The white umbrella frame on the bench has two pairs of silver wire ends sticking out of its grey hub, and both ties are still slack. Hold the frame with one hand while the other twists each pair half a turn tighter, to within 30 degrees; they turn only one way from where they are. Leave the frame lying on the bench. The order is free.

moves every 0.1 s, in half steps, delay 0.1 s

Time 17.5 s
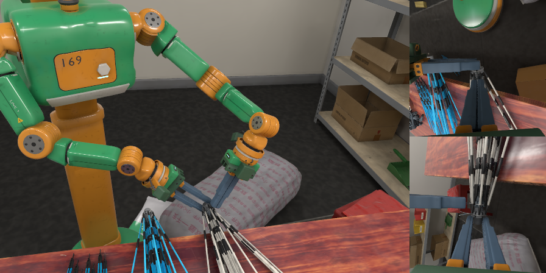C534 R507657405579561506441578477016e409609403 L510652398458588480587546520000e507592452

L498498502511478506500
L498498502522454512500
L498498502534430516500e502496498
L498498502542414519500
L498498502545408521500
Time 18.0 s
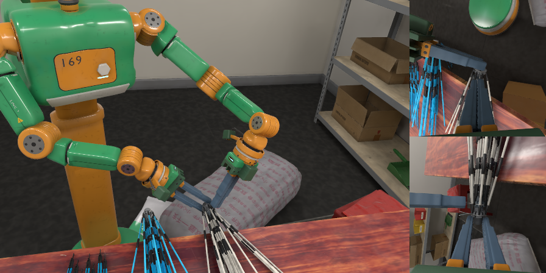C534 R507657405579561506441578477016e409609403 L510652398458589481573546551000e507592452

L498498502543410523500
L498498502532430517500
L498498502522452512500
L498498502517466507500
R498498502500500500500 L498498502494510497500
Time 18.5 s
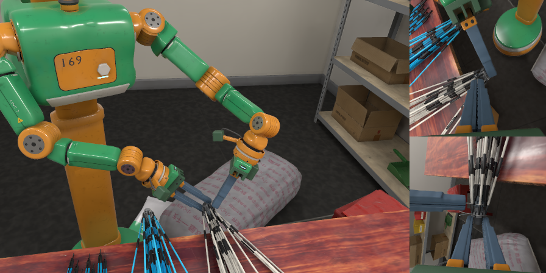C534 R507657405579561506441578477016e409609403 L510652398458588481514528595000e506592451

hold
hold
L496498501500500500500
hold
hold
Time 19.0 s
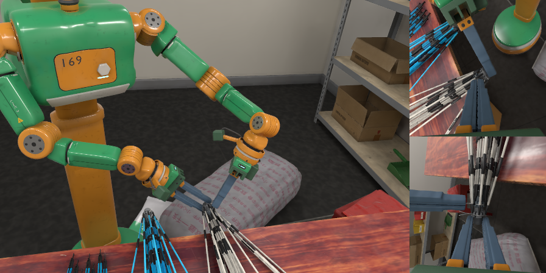C534 R507656405579561506441577476016e409609403 L510652398458588481518529594000e506593452

hold
hold
L498500500515470507500
L498500500530436515500
L498500500540416519500
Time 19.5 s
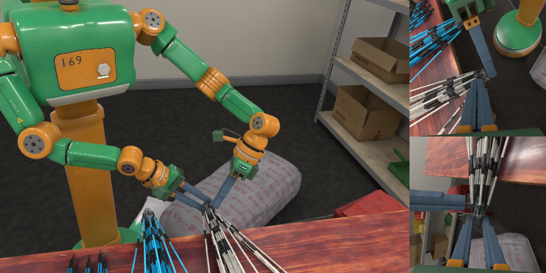C534 R507656405579561506441578477016e409609403 L510652398458589481504523597000e506592451

L496500501543408521500
L496500501545404521500
L496500499545406521500
L498498500545404521500
L498498500545404521500
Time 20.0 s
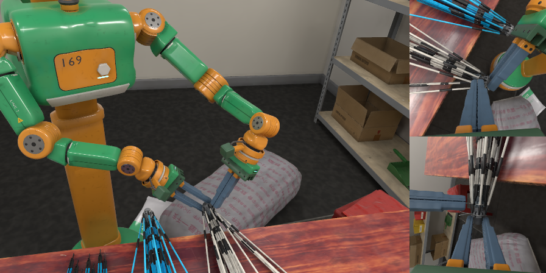C534 R507656405579561506441578477016e409609403 L510652398458589481429481568000e505594451

L498500500545404521500
L498500500545406521500
L498500500540418519500
L498500500530436513513
L498500500517464507500
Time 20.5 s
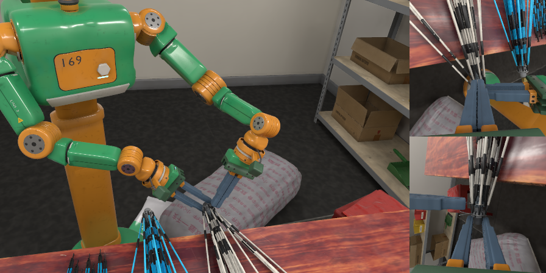C534 R507656405579561506441578477016e410609403 L510652398457588481412454486000e504594450

hold
R496500499 L498498502500498500500
L498496502
L501488504
L505480505
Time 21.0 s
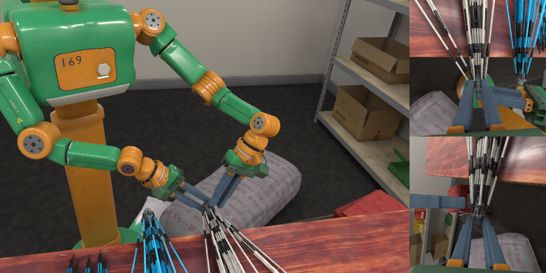C534 R507657405579561507442578476016e409609403 L510651398457588481415454475013e504595450

L507478505
L505482505
L501490504
hold
hold
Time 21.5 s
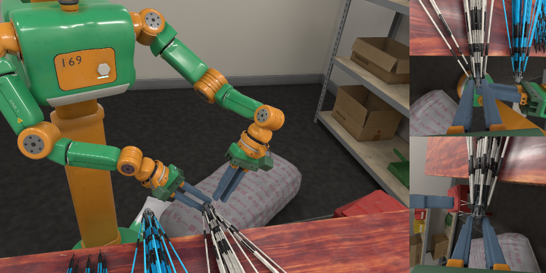C534 R507657405579561507442578476016e409609403 L512647399457588481415454475013e505593450

L498498502500500500540
L498498502500500500540
L498498500500500500540
L496500499500500500540
L496500501
hold
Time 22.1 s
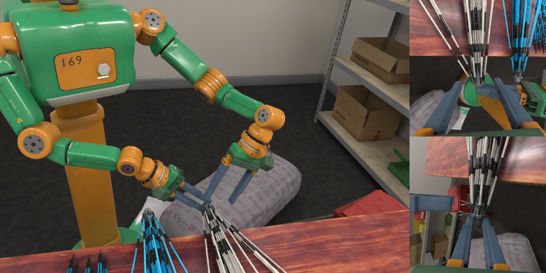C534 R507657405579561506442578476016e409609403 L512647399457588481415453475074e505593450

L498500502
L497506495500502498500
L493514491498502498500
L490522486496504497500
L486530484
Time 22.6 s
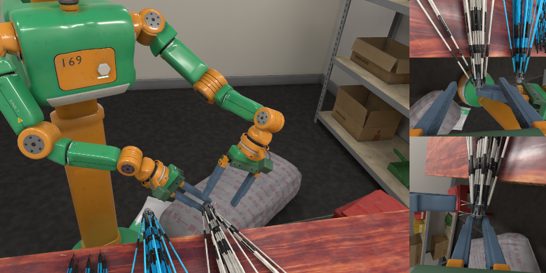C534 R507657405579561506442578476016e409609403 L512649398458588481415454476080e505593449

L486534486496504497500
L484534487496504497500
L487526492498504498500
L490514496498502500484
L490504498
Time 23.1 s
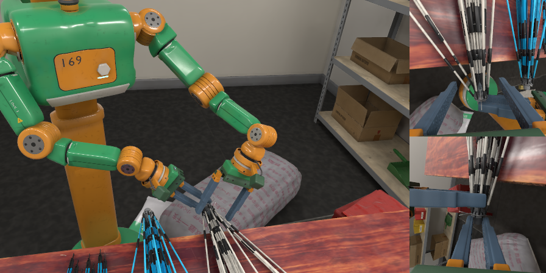C534 R507657405579561506442578476016e409609403 L509657395458589481413454480080e502594445

L490498500
hold
L496498501
hold
L496498499500500500477
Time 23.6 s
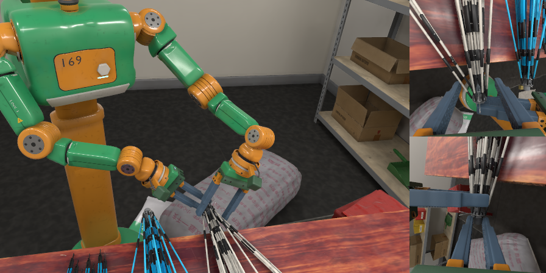C534 R507657405579561506442578476016e409609403 L508658394458588480413454481064e502595445

hold
hold
hold
hold
hold
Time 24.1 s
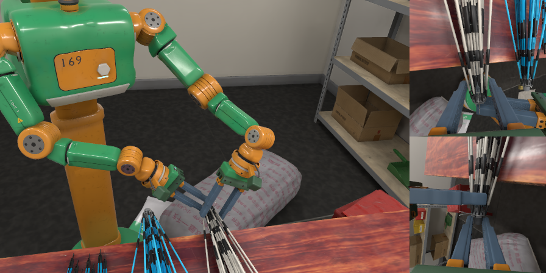C534 R507657405579561506441578477016e409609403 L508658394457588480413454481041e501595445

hold
hold
hold
hold
hold
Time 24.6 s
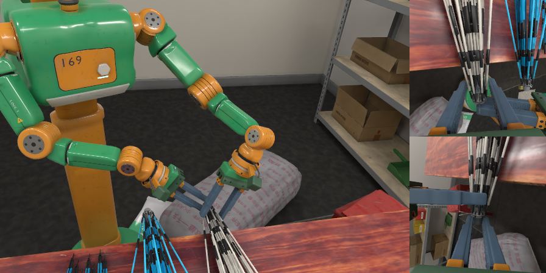C534 R507657405579561506441578477016e409609403 L508658394457588480413454481041e501595445

R498498500500500500519
hold
hold
hold
R496498501
R490492500
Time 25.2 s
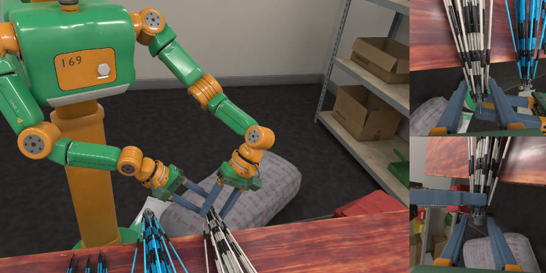C534 R507656405579562506441577477035e409609403 L508658394457588480413454481041e501595445

R480484501 L498498502500500498504
R469474501 L499492504
R462462500 L503484507
R457452501 L509474508
R457444503 L515462510
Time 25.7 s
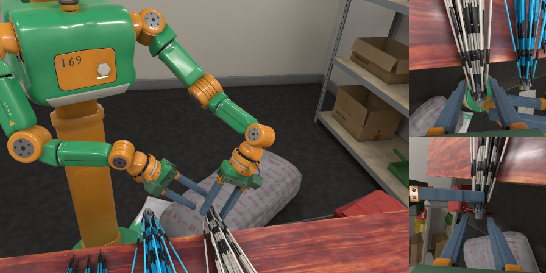C534 R502652405579561506441578477035e403612402 L508657394458589480413455481045e502595446

R459442503 L520450511e521478507
R463440504 L524444514
R465440504 L526442514
R469446505 L524442514
R477460504 L524442514
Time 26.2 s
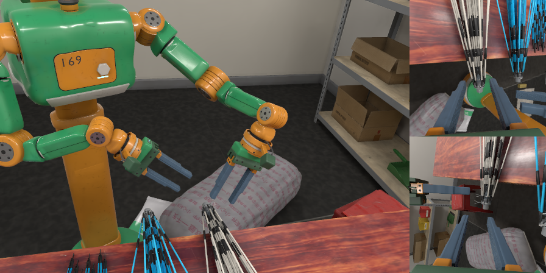C534 R491636405579561506441577477035e394613400 L515644397458589480413455480045e507590449

R487478504 L520450513500502500500
R496490501 L513464508
L507478505
hold
R496500501
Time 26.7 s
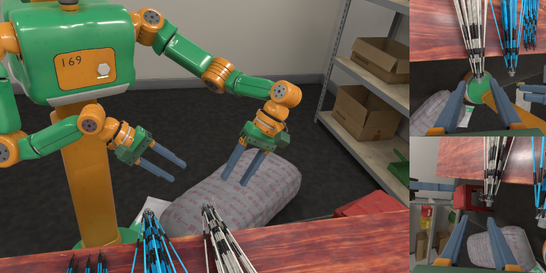C534 R488630406579562507441577477035e393613399 L520632400458589480413454481045e510585448

hold
hold
hold
hold
hold
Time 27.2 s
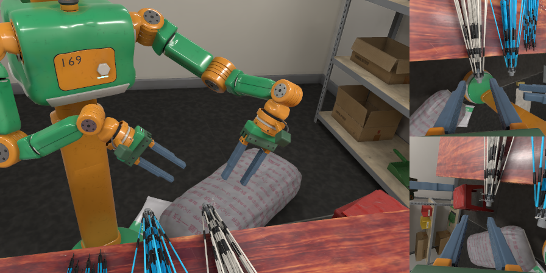C534 R488630406579561507441578477035e393613399 L520632400458589480413454481045e510585448

hold
hold
hold
hold
hold
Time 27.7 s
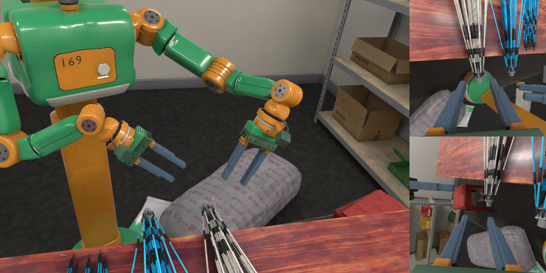C534 R488630406579561507441578477035e393613399 L520632400458589480413454481045e510585448

done
